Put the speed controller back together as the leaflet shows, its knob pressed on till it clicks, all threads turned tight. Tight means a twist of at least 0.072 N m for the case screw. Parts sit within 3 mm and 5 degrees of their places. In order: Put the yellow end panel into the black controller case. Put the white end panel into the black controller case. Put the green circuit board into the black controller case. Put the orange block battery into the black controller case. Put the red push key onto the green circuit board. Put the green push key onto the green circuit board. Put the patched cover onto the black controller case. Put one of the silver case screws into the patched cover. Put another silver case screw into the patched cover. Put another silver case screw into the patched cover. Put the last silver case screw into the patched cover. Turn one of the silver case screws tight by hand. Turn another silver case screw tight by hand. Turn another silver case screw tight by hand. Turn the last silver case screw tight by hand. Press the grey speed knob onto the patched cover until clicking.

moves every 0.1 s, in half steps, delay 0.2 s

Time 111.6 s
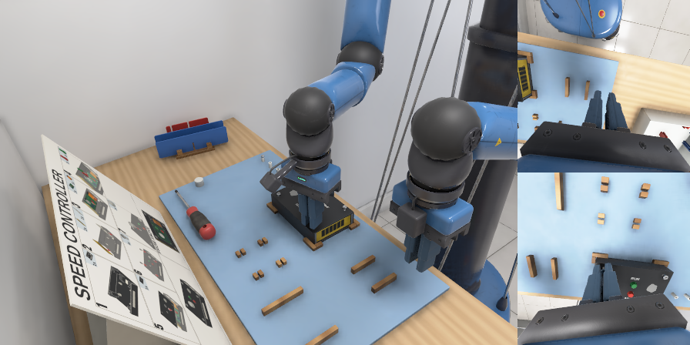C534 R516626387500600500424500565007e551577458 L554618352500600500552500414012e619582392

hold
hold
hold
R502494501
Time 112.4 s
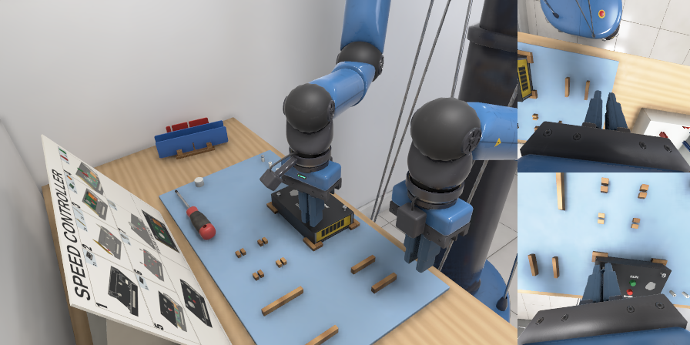C534 R516624387500600500424500565007e551577458 L553618352500600500552500414012e619582392

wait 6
R500502500
R500506500
R502508501
R501508503
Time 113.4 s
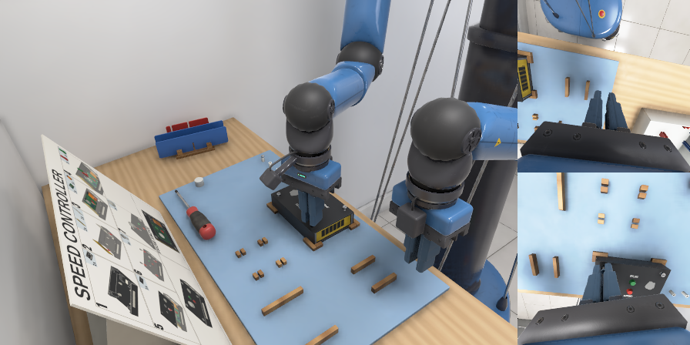C534 R516624387500600500424500565007e551577458 L553618352500600500552500414012e619582392

R500506500
R500506500
R500508500
R500508500
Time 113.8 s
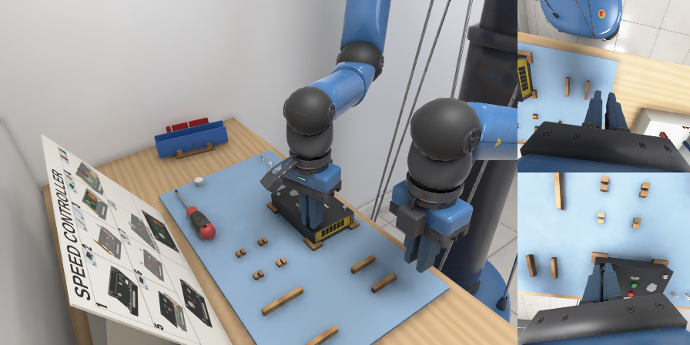C534 R516626387500600500424500565007e551577458 L553618352500600500552500414012e619582392

R500504500
R500500500
hold
hold
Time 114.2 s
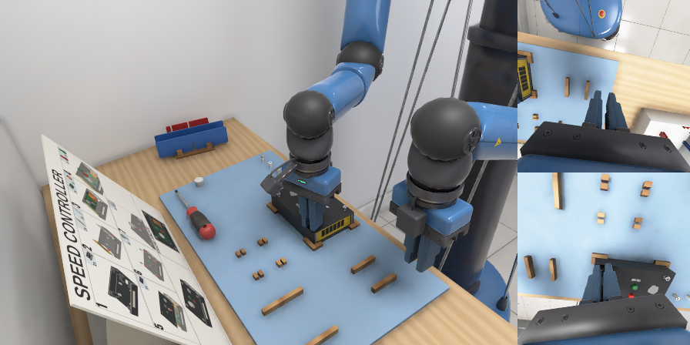C534 R516627387500600500424500565007e551577458 L553618352500600500552500414012e619582392

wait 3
R500500500500520500500
R500500500500544500500
R500500500500572500500
R500500500500596500500
R500500500500606500500
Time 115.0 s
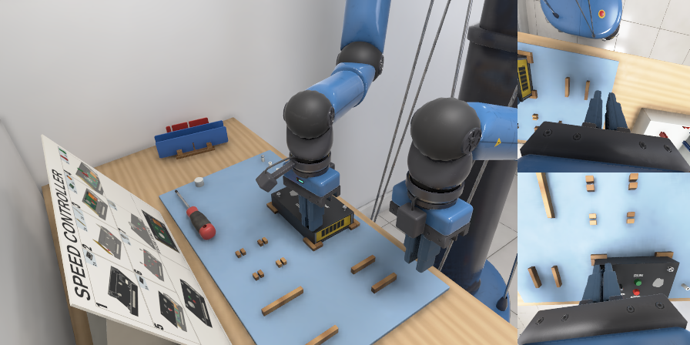C534 R516627387500600500442500581007e551577458 L553618352500600500552500414012e619582392

R500500500500608500500
R500500500500608500500
R500500500500608500500
R500500500500608500500
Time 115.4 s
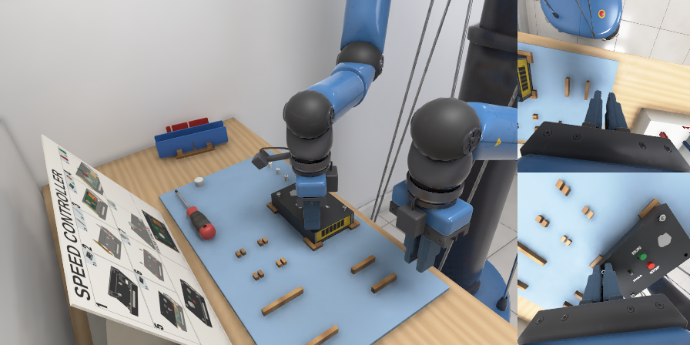C534 R516627387500600500519500598007e551577458 L553618352500600500552500414012e619582392

R500500500500608500500
R500500500500608500500
R500500500500608500500
R500500500500608500500
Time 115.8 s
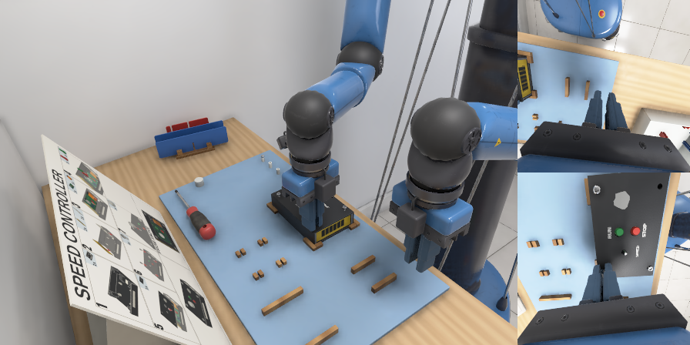C534 R516627387500600500585500553007e551577458 L553618352500600500552500414012e619582392

R500500500500606500500
R500500500500608500500
R500500500500608500500
R500500500500608500500
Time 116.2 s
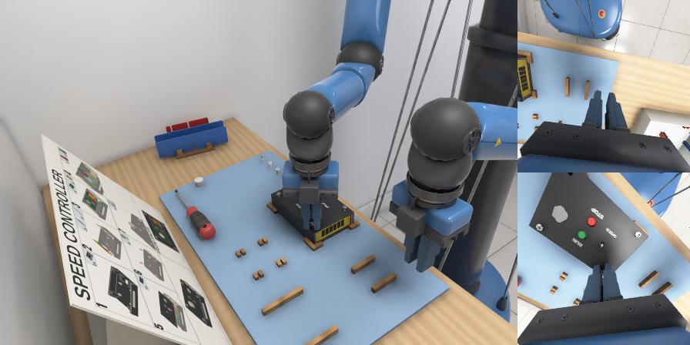C534 R516627387500600500596500473007e551577459 L553618352500600500552500414012e619582392

R500500500500608500500
R500500500500608500500
R500500500500608500500
R500500500500608500500
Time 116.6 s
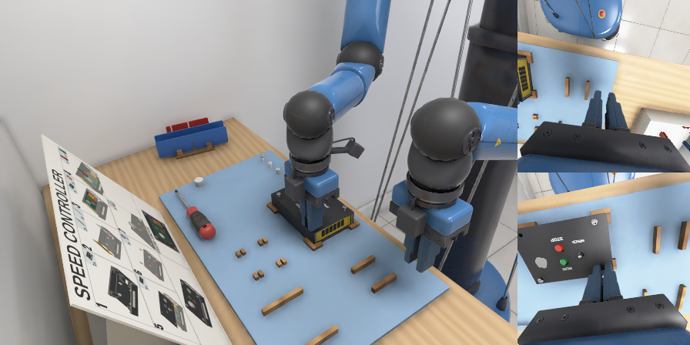C534 R516627387500600500545500411007e551577459 L553618352500600500552500414012e619582392

R500500500500608500500
R500500500500608500500
R500500500500608500500
R500500500500608500500
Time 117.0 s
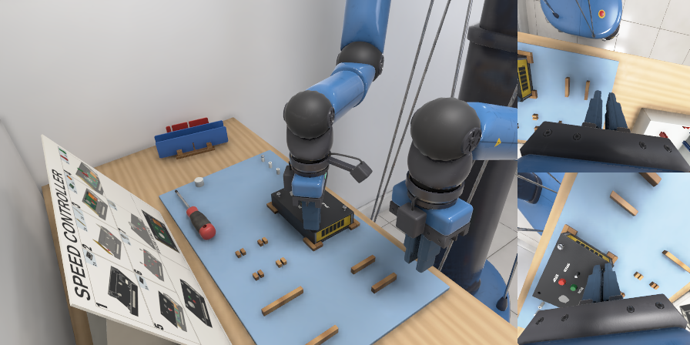C534 R516627387500600500464500407007e551577458 L553618352500600500552500414012e619582392

R500500500500610500500
R500500500500608500500
R500500500500604500500
R500502500500582500500
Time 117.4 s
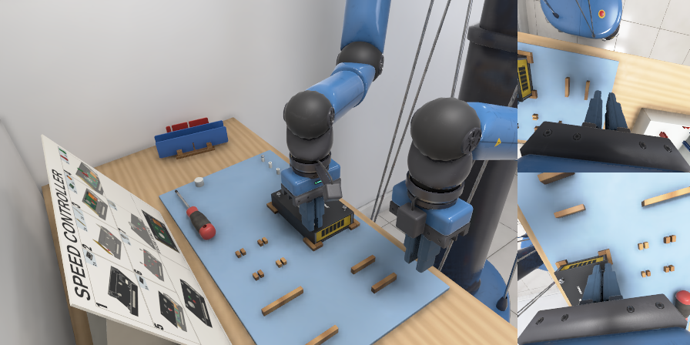C534 R516627387500600500411500454007e551577458 L553618352500600500552500414012e619582392

R500502500500556500500
R500500500500528500500
hold
hold
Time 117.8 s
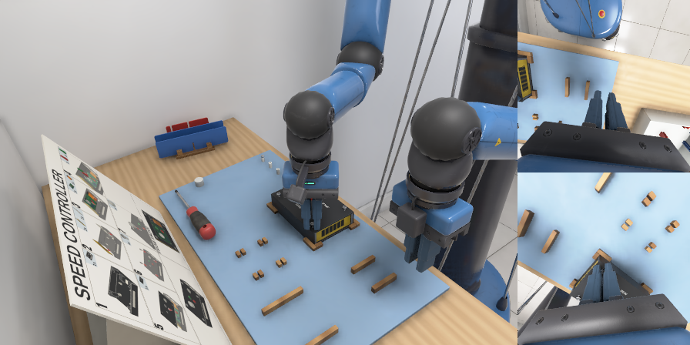C534 R516627387500600500402500517007e551577458 L553618352500600500552500414012e619582392

R500502500500500500516
hold
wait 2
R500500500
hold
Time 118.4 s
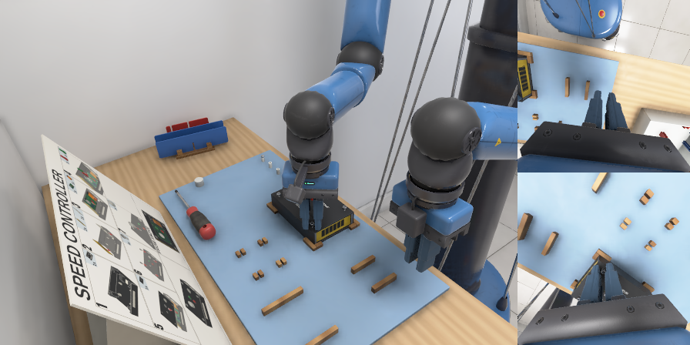C534 R516628387500600500402500519019e551577458 L553618352500600500552500414012e619582392

R502496501
R501484503
R499472506500496500500
R493466521500478500500
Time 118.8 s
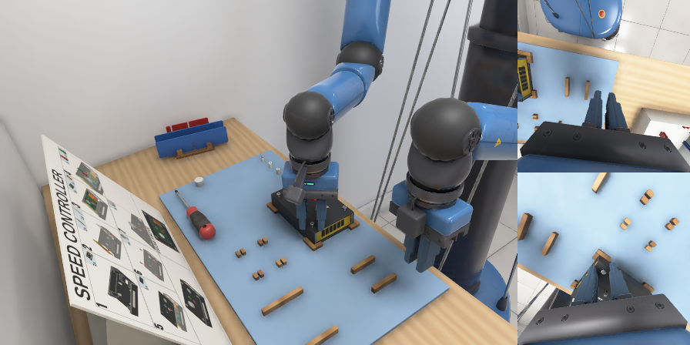C534 R516627387500600500402500519023e551577458 L553618352500600500552500414012e619582392

R486466538500456500500
R481480553500442500500
R479494561500434500500
R477500569500426500500
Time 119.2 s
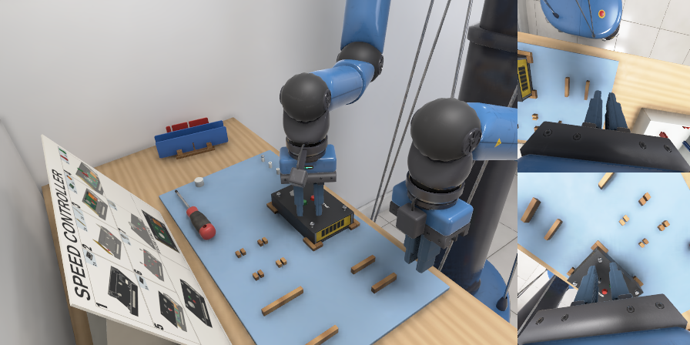C534 R515621392500600500400500501023e551578461 L553618352500600500552500414012e619582392

R476500575500418500500
R475502577502416501500
R476502575502416501500
R476502575502416501500
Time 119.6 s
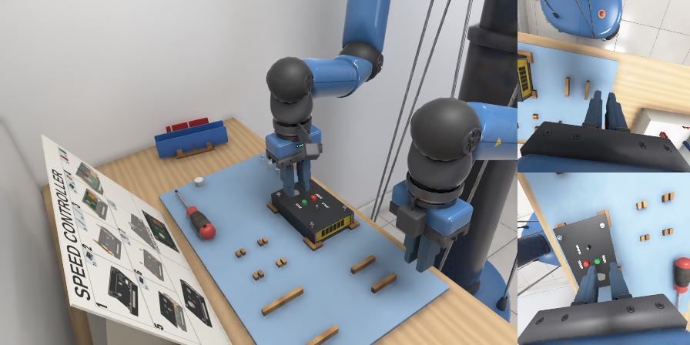C534 R510620407500600499415500448023e554580471 L553618352500600500552500414012e619582392

R475502577502416501500
R475502577502414501500
R473500576500414500500
R474500574500416500500
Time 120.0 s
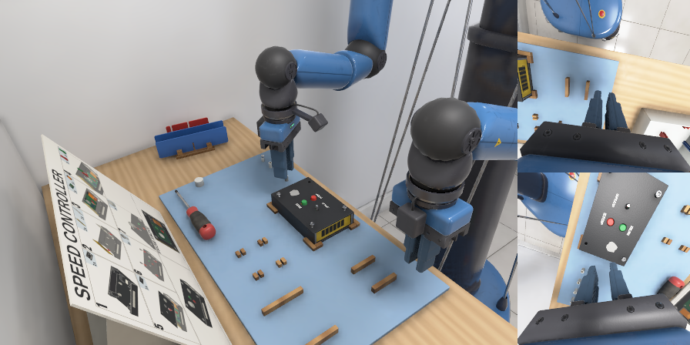C534 R504620424500600500463500407023e559582479 L553618352500600500552500414012e619582392

R476502575502416501500
R475502577502416501500
R474502574502418501500
R476502571502422501500
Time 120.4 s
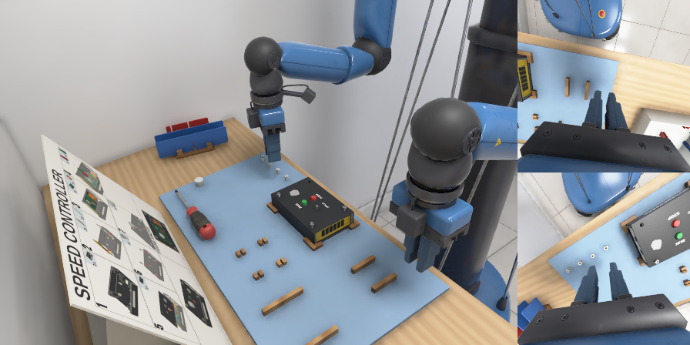C534 R499621441500600499527499404023e563582484 L553618352500600500552500414012e619582392

R478506563502432501500
R484524546502448501500
R490542531502464501500
R493540517502482501500
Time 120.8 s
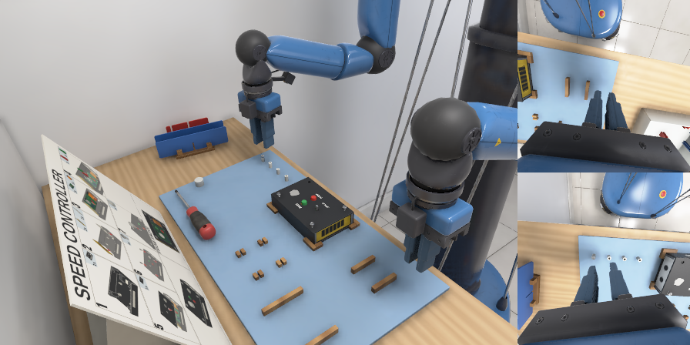C534 R494621457500600499576499435023e566582485 L553618352500600500552500414012e619582392

R497528505502494501500
hold
R501504498
hold
